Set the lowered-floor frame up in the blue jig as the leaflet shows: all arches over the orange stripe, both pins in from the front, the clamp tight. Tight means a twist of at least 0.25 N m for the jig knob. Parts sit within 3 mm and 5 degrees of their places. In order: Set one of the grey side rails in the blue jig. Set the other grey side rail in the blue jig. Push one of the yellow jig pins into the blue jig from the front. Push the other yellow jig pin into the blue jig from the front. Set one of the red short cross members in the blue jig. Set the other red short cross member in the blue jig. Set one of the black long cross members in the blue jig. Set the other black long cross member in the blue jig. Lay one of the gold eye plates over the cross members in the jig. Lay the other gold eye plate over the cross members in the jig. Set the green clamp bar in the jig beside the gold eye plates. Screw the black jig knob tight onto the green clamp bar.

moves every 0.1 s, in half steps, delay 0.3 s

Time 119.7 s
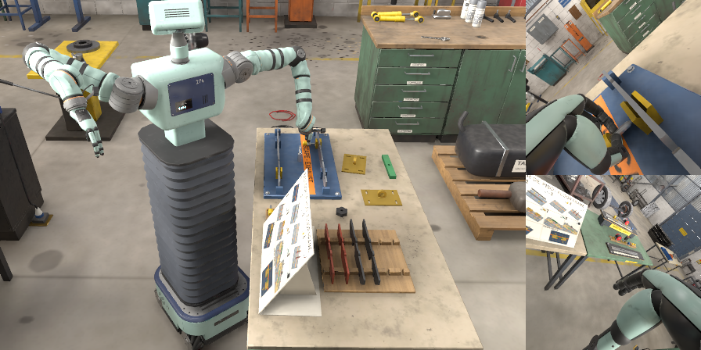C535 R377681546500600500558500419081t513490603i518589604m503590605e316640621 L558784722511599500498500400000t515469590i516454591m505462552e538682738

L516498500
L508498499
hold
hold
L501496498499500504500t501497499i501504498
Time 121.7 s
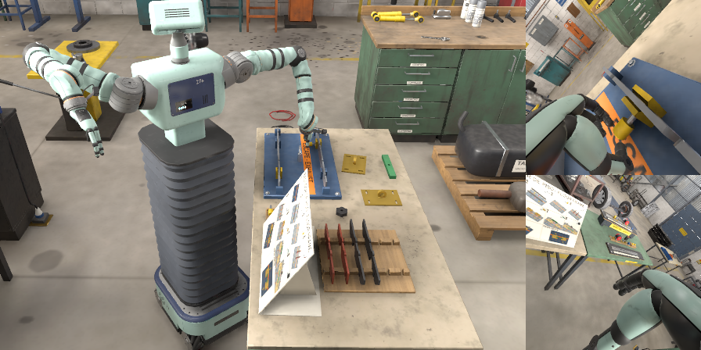C535 R377681546500600500558500419081t513490603i518589604m503590605e316640621 L554784721501600500498500400016t514481591i514440592m505463561e539682738

L511498480
L518498491
L520498498
L518496499
L516496500
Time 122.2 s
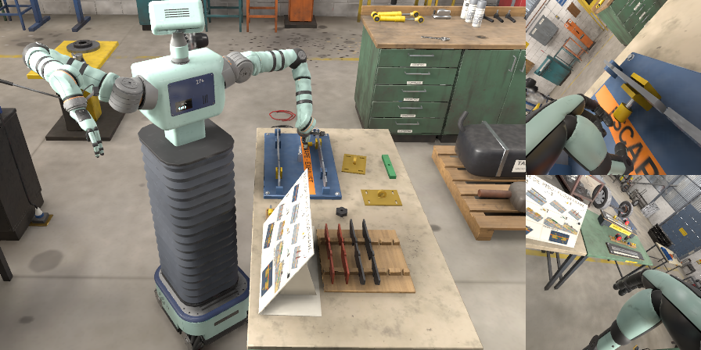C535 R377681546500600500558500419081t513490603i518589604m503590605e316640621 L553784716500600500499500400016t514481591i514440592m505464562e539684737

L511498499
L506498499
hold
hold
L500476500t500497500i500503500
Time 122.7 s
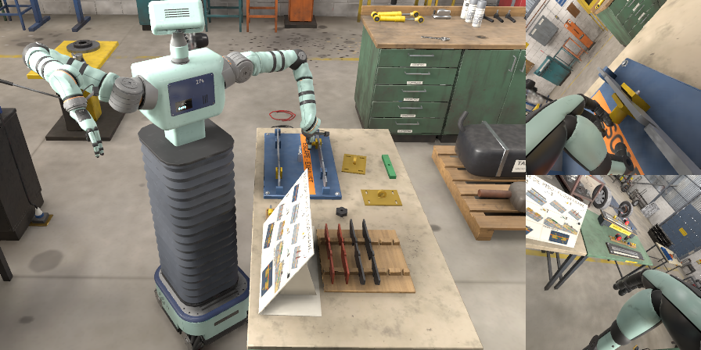C535 R377681546500600500558500419081t513490603i518589604m503590605e316640621 L558784716500600500499500400016t514481591i514440592m505464562e540685736

L501454498t500495500i500505500
L500434497502498501500i500505500
L496420492502496501500
L485418467502486501500
L476424444504476501500t500502499i500501499
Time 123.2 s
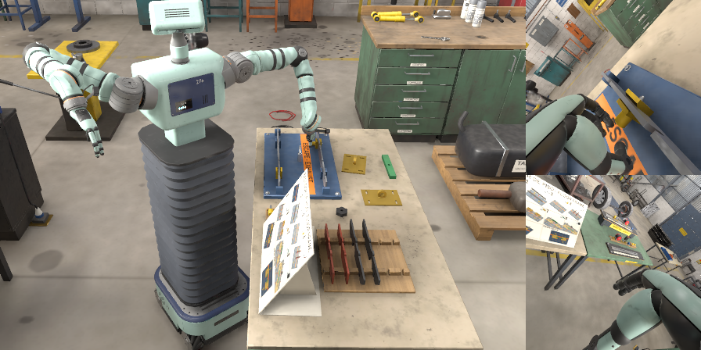C535 R377681546500600500558500419081t513490603i518589604m503590605e316640621 L558781716501600500498500400014t514480591i514442592m505464562e540680736

L470446429506468502500t501499498i501504498m500500499
L466470421507464503500t501500500i500501500m500499500
L466486418507462503500t500498500i500503500m500500499
L466494418505464504500i500499501m500500501
L464496417505464504500t500499500
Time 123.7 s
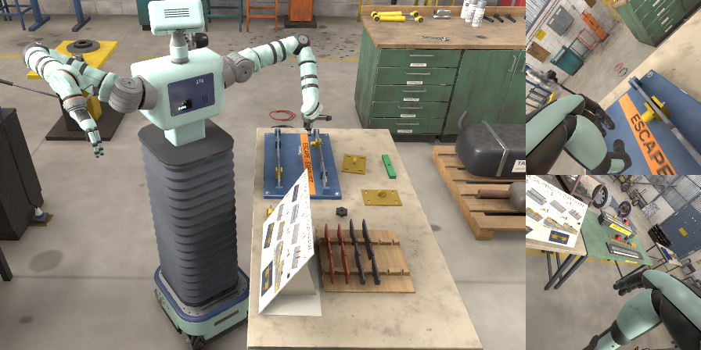C535 R377681546500600500558500419081t513490603i518589604m503590605e316640621 L553760706501600503515502401009t514477590i515446591m505464562e542668732

L464498417506462505500
L466498418505464504500
L464498420505464504500
L464498420505464504500
L466498421503464505500
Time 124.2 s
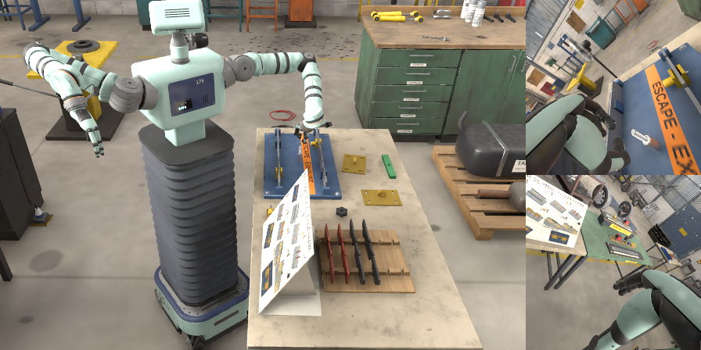C535 R377681546500600500558500419081t513490603i518589604m503590605e316640621 L544758686496600507545508411007t514475590i515447591m505464562e548684721

L465498423503462505500
L465498423502462504500
L465498423501464506500
L465496423501464506500
L465498423501464506500
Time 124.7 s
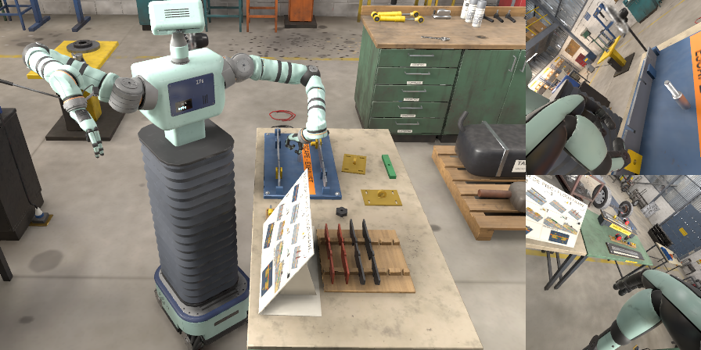C535 R377681546500600500558500419081t513490603i518589604m503590605e316640621 L533758661489599511575516436007t515475590i515447592m505464563e552693706

L465498423501462506500
L466498421501462506500
L468500422498464506500
L466504421498464506500
L467512417499464504500
